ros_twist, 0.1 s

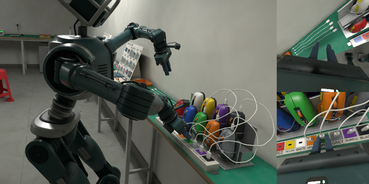R 498 -82 854, 64 29 -71, 41 -91 0, 15. L 415 281 1047, 36 31 -88, -31 -85 -43, 26. Base. Camera 331 -1032 1307, -5 96 -28, 99 7 7

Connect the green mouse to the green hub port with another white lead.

right_twist: {linear: {x: -0.004, y: -0.002, z: -0.035}, angular: {x: 0.02, y: -0.03, z: -0.04}}
right_gripper: {position: 0.000}
left_twist: {linear: {x: 0.000, y: 0.000, z: 0.000}, angular: {x: 0.00, y: 0.00, z: 0.00}}
left_gripper: {position: 0.026}
cmd_vel: {linear: {x: 0.000, y: 0.000}, angular: {z: 0.00}}
